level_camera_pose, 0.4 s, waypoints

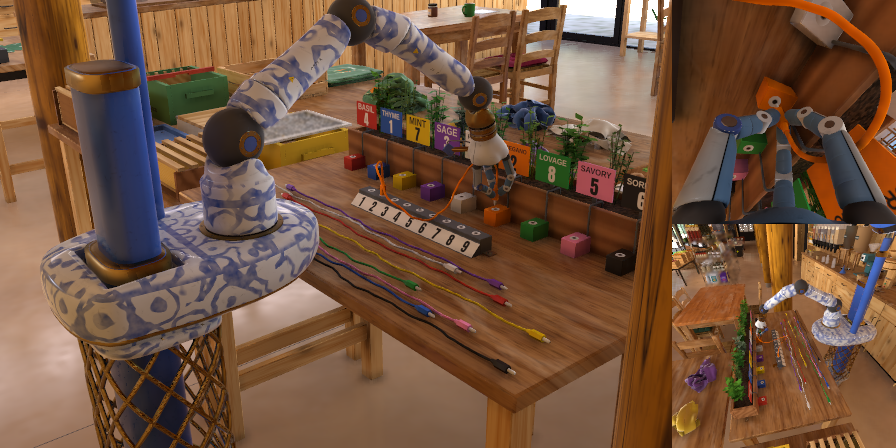R 347 602 1640, 25 95 19, 78 -31 54, 6, tips 0 -13 144, 9 4 145, -9 5 145. Base. Camera 1505, -2 38 93, 100 4 0
R587650660525595519578469554006t500500500i500500500m500500500 B500500500

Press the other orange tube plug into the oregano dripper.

R587653660525595519578469554038t500529480i463479462m537479463
